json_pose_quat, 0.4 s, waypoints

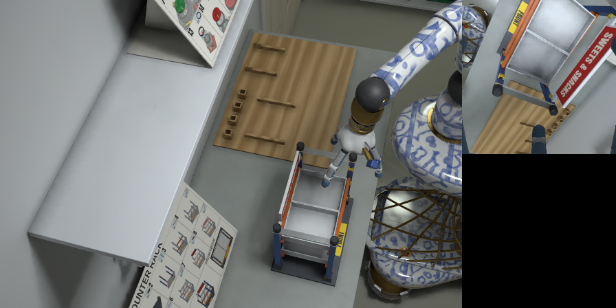R 340 355 401, 12 14 -98, 99 2 12, 142, tips 0 -82 147, 71 41 147, -71 41 147. Base. Camera 306 1159 1684, 21 -50 -84, -96 -28 -8
{"arm": {"position": [0.340, 0.355, 0.401], "rotation": [0.008, -0.695, -0.713, -0.094], "gripper": 0.142, "thumb": [0.000, -0.082, 0.147], "index": [0.071, 0.041, 0.147], "middle": [-0.071, 0.041, 0.147]}, "base": [0.000, 0.000, 0.000]}

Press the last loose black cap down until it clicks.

{"arm": {"position": [0.330, 0.345, 0.405], "rotation": [0.008, -0.695, -0.713, -0.088]}}
